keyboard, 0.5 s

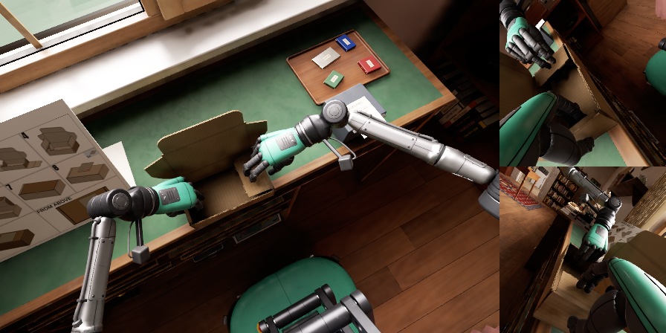R 2 635 228, -38 91 -17, -85 -42 -32, 43, tips 15 19 124, 24 75 125, 6 77 126, -10 40 66, -22 39 60. L -185 670 150, -6 100 6, -92 -4 -39, 5, tips 16 -37 124, 23 -56 124, 6 -56 123, -10 -44 54, -22 -42 51. Base. Camera 1476, -4 93 36, 100 5 0

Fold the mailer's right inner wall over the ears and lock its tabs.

R> a3 f8 s1 i5 l12 x1 middle 1 -1 0 L> x5
